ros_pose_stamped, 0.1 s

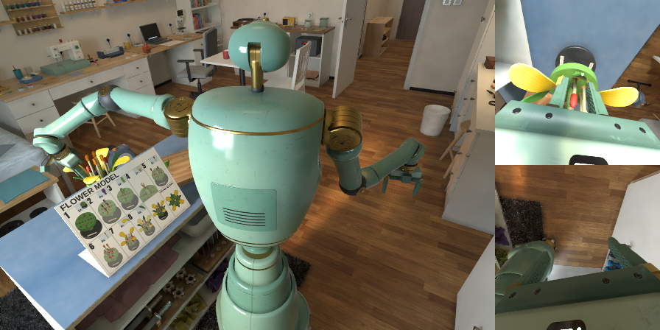R 349 -558 43, 0 -1 -100, -1 -100 1, 110. L 60 743 192, 26 -8 -96, 34 94 1, 34. Base. Camera -722 -191 876, 79 22 -57, 23 -97 -5
right_pose: {position: {x: 0.3488, y: -0.5584, z: 0.0429}, orientation: {x: 1.000, y: -0.003, z: 0.001, w: 0.005}}
right_gripper: {position: 0.1100}
left_pose: {position: {x: 0.0603, y: 0.7428, z: 0.1917}, orientation: {x: 0.171, y: 0.976, z: -0.018, w: 0.136}}
left_gripper: {position: 0.0340}
base: {forward: 0.0000, left: 0.0000, turn_left: 0.000}

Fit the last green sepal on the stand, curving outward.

right_pose: {position: {x: 0.3491, y: -0.5586, z: 0.0427}, orientation: {x: 1.000, y: -0.003, z: 0.001, w: 0.005}}
left_pose: {position: {x: 0.0627, y: 0.7413, z: 0.2495}, orientation: {x: 0.170, y: 0.976, z: -0.018, w: 0.136}}
base: {forward: 0.0001, left: 0.0001, turn_left: 0.000}
